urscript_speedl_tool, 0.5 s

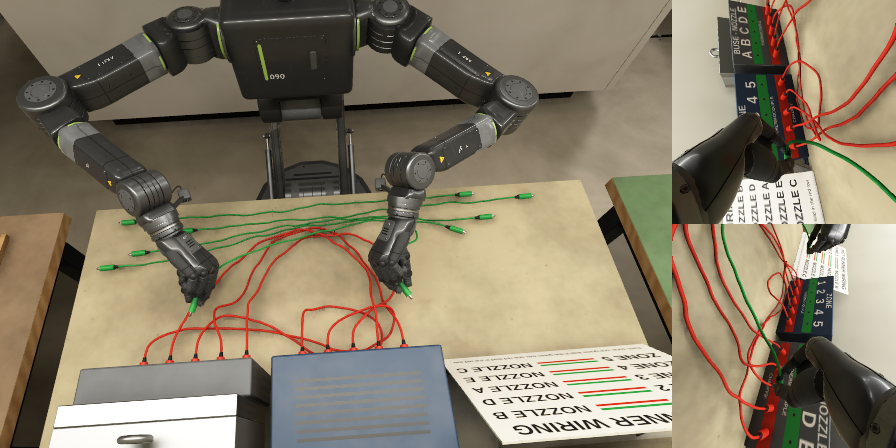R -288 777 256, -19 74 -64, 96 0 -29, 1, tips 15 36 124, 16 58 126, 7 45 62, -10 43 56, -22 42 51. L 115 776 282, 42 69 -58, 81 0 59, 0, tips 15 -37 124, 16 -59 126, 7 -45 62, -10 -42 56, -22 -41 51. Base. Camera 887, -2 88 47, 100 2 0

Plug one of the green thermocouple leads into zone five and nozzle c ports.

speedl(in_tool([-0.072, 0.012, 0.038, -0.24, -0.21, -0.21]), a=5) # right
rq_move(255) # right
set_thumb([0.000, 0.003, -0.001]) # right
set_index([0.002, -0.002, 0.000]) # right
set_middle([0.000, 0.000, 0.000]) # right
set_ring([0.000, 0.000, 0.000]) # right
set_little([0.000, 0.000, 0.000]) # right
speedl(in_tool([0.034, -0.224, -0.071, 0.40, -0.16, 0.35]), a=5) # left
rq_move(255) # left
set_thumb([0.001, -0.013, -0.007]) # left
set_index([0.002, 0.011, -0.006]) # left
set_middle([0.000, 0.000, 0.000]) # left
set_ring([0.001, -0.002, 0.000]) # left
set_little([0.000, 0.000, 0.000]) # left
set_base([0.000, 0.000, 0.000])
